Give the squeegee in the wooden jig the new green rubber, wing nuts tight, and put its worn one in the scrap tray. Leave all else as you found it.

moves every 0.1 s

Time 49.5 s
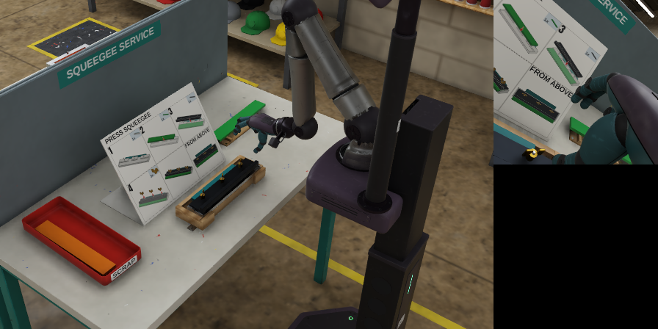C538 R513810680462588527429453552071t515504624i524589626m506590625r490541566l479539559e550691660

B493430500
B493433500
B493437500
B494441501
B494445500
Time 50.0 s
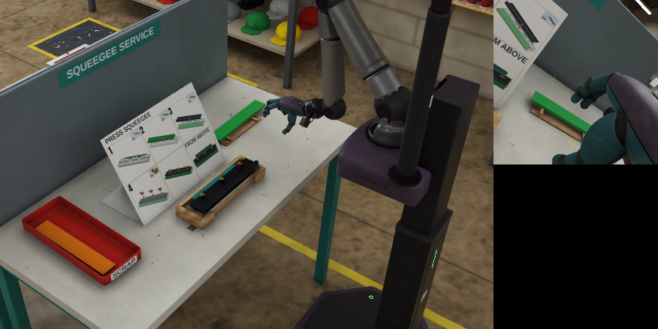C538 R538810706461588527429453552071t515504624i524589626m506590625r490541566l479539559e573691686

B494450500
B495456500
B497462501
B497467500
B497473500
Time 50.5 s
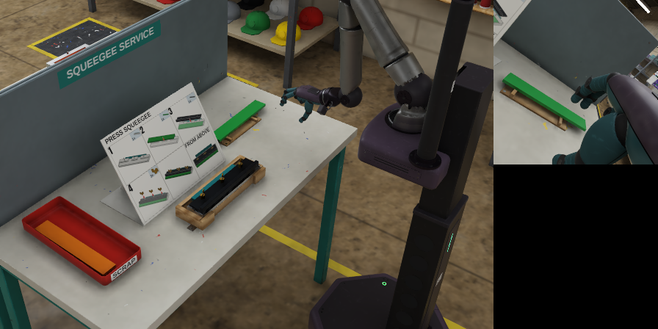C538 R551810723462588527429453552071t515504624i524589626m506590625r490541566l479539559e587691702

B497480500
B499487500
B500493500
hold
hold
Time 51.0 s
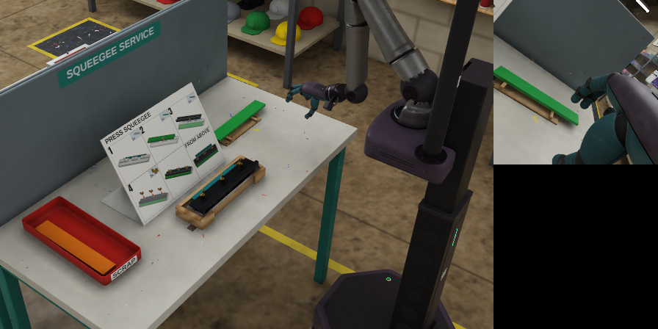C538 R556810728462588527429453552071t515504624i524589626m506590625r490541566l479539559e591691707

hold
hold
R485508509499500498500
R468516518498500496500
R455522525497499495500
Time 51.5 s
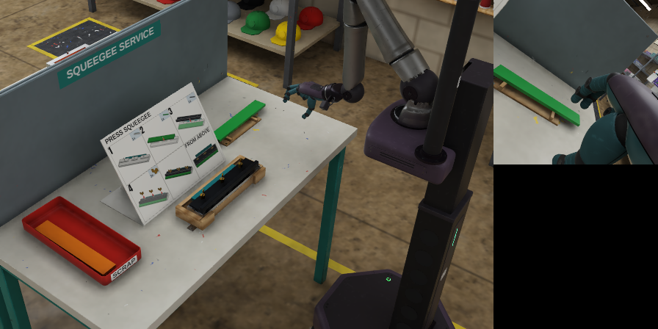C538 R553812729463589527428454552071t515504624i524589626m506590625r490541566l479539559e590692707

R452523526496499494500
R452523527496499494500
R452522527496500494500
R452522527497500495500
R452523527497500495500
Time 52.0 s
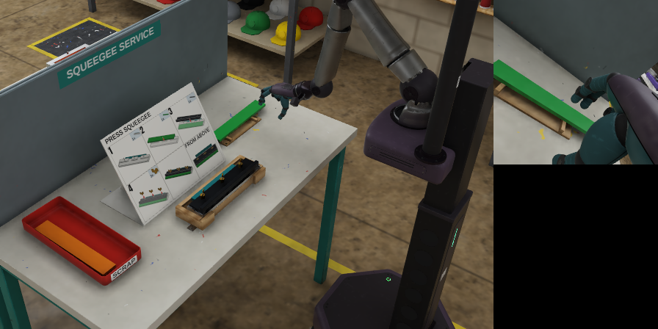C538 R531823743471594520424465554071t515504624i524589626m506590625r490541566l479539559e584698708

R452523527497500495500
R453523528497500495500
R453522527497500495500
R455521526497499495500
R469515517498499496500
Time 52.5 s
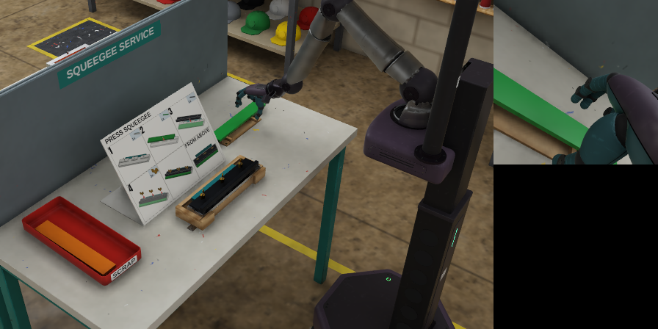C538 R511833755479597515421474555071t515504624i524589626m506590625r490541566l479539559e577710711

R484508508499500498500
hold
hold
hold
hold
hold
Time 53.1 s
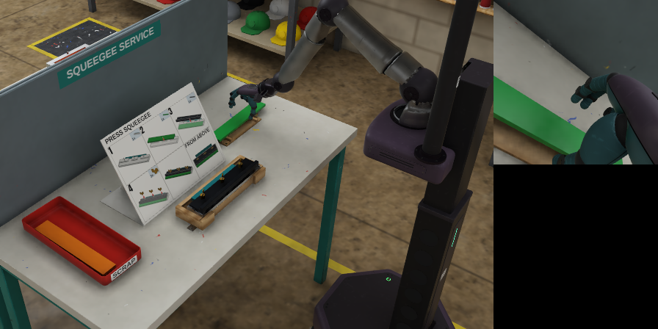C538 R507835758480597514421476556071t515504624i524589626m506590625r490541566l479539559e575713711

hold
R499499497
hold
hold
R500500497
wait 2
R497510500498500497500
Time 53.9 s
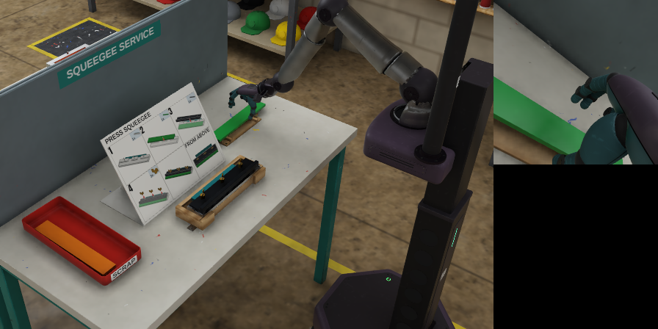C538 R506835757480597514421476556071t515504624i524589626m506590625r490541566l479539559e575713711

R495519502497500495500
R493527504495500493500
R494527503496499494500
R496524501497500496500
R500519499499500498500
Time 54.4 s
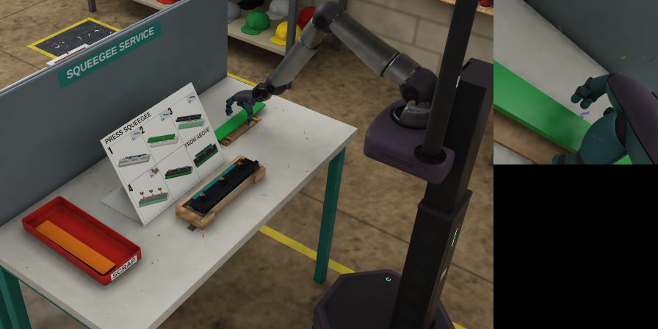C538 R504844759488599508419485556071t515504624i524589626m506590625r490541566l479539559e573721713

R504512495
R508506493
R511502491
R512501490t499500500
R512500490
